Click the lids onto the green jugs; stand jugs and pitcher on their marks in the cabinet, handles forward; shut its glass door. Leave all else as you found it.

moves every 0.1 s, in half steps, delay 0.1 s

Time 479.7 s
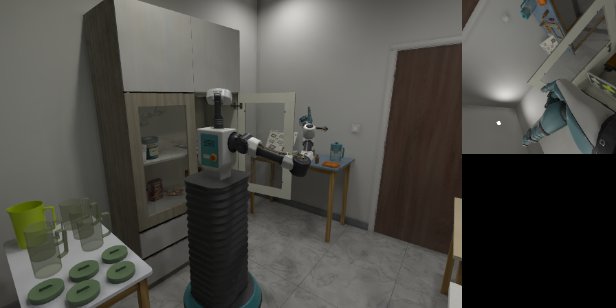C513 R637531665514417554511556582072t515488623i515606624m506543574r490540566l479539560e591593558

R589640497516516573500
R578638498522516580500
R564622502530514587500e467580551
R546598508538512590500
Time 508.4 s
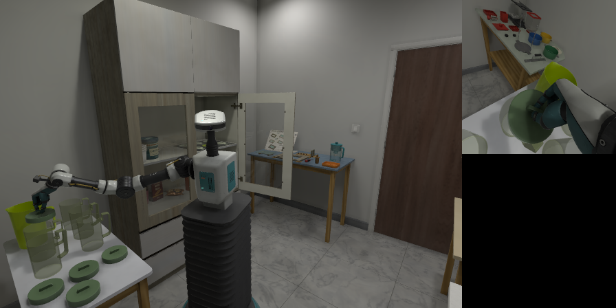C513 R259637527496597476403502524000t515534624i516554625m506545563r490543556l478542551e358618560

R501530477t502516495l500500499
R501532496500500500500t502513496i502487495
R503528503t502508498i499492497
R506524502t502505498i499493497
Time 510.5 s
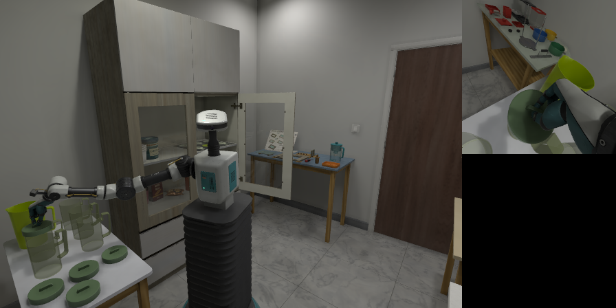C513 R258651523495597477403501524000t516534624i518553625m506545563r490543556l478542551e360618552

R503542497
R503544497
hold
hold
R504532495t500509497i500491496
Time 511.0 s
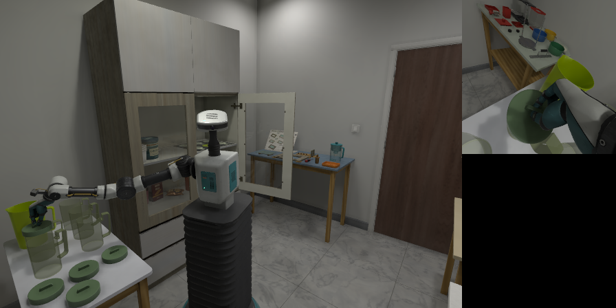C513 R258651523495597476403501524000t517534624i519553625m506545563r490543556l478542551e360618552

R504522495t500501500i500499500
R503512497t500498500i500502500
R505500498t500496500i500505500
R508482497t500492500i500513500m500499502r500499502l500499501
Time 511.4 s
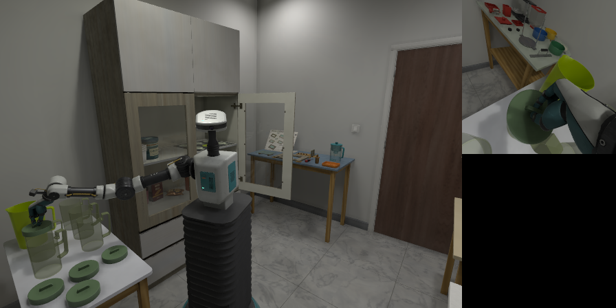C513 R257651523497597477403502524002t517532624i519553625m506545563r490543556l478542551e360617552

R508460497t499491501i498515501m500499506r500497503l500498503
R513432499499506502500t499496500i497511500r500498506l501497504
R523420501499512502500t499501500i497503500m500500506r500500504l501499505
R536444497499522502500t499503500m500500506r500500503
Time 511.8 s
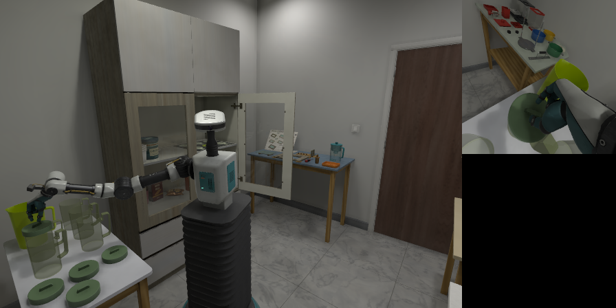C513 R258643522496597477404502526017t516524624i516568625m506544568r490540561l478539555e359616551

R545474494499530502500m500500502r500500502l500500503
R549496491499534504500m500500502r500500502
R548498493499534504500m500500502r500500502l500500502
R546498492499532502500r500500502
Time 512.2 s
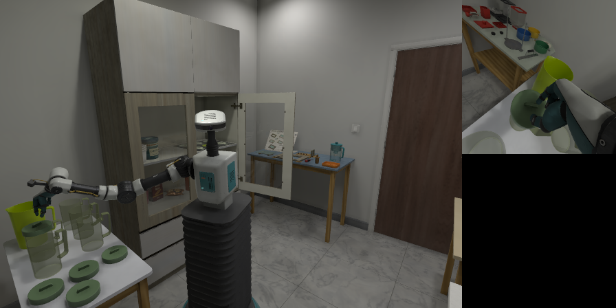C513 R266638521489597478411500546014t515527624i515567625m507544572r490541564l478539558e361622552

R543496493499528502500
R535498494499522502500r500500501
R522498498500514500500
R511498500499506497500
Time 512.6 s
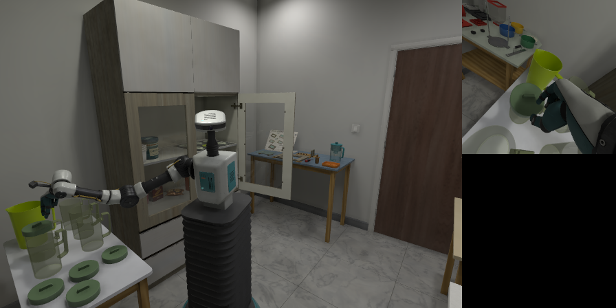C513 R274638519483597480421499562013t515527624i515567625m507544574r490541565l478539559e364628551

hold
R504496501500500500500
hold
hold
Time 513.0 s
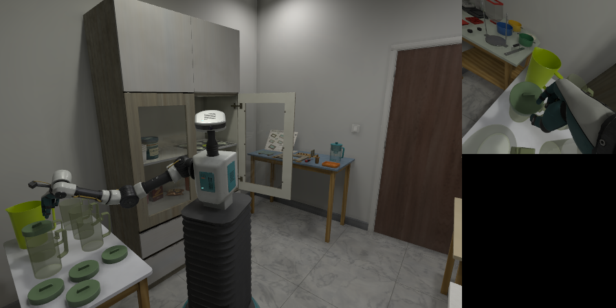C513 R274638519484597480422500563013t515527624i515567625m507544574r490541566l478539560e364628550

B498505499
B496514498
B492525497
R513488501 B489535497
